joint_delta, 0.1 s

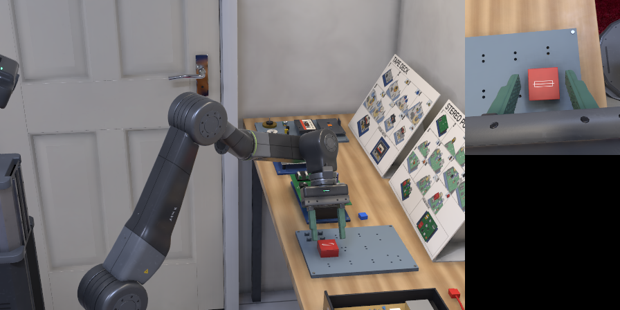R joints -34 41 68 -28 90 -52, 578 159 859, 1 -56 -83, -100 -1 0, 58. Torso joints 249. Base. Camera 201 -1219 1728, 9 90 -42, 99 -11 -1

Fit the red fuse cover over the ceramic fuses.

R502505496503504507500 B500500500
